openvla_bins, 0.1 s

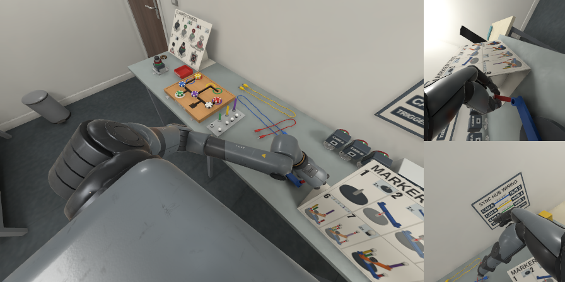R 489 -27 172, -17 -49 85, 98 -4 17, 96, tips 17 -13 122, 29 106 123, 6 107 125, -18 107 121. L 370 146 542, 48 27 83, -63 -55 54, 0, tips 17 -35 124, 24 -58 125, 6 -45 64, -14 -43 57. Base. Head 37 57. Camera 631, 0 -54 -84

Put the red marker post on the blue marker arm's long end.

128 128 128 128 128 128 255 128 128 128 128 128 128 128 128 128 128 128 128 128 128 129 126 130 127 0 127 128 128 128 128 128 128 128 128 128 128 129 128 128 128 128 128
